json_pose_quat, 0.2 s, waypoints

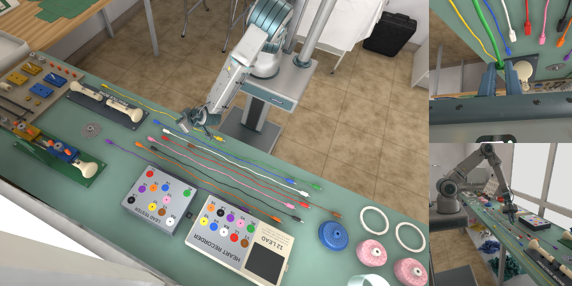R 477 -179 113, -9 -66 -75, 99 -14 0, 12. Base. Camera 951 208 958, -46 -22 -86, -49 87 5
{"arm": {"position": [0.477, -0.179, 0.113], "rotation": [0.234, 0.706, 0.612, -0.269], "gripper": 0.012}, "base": [0.000, 0.000, 0.000]}

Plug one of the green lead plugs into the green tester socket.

{"arm": {"position": [0.504, -0.158, 0.135], "rotation": [0.155, 0.775, 0.577, -0.209], "gripper": 0.000}, "base": [0.000, 0.000, 0.001]}
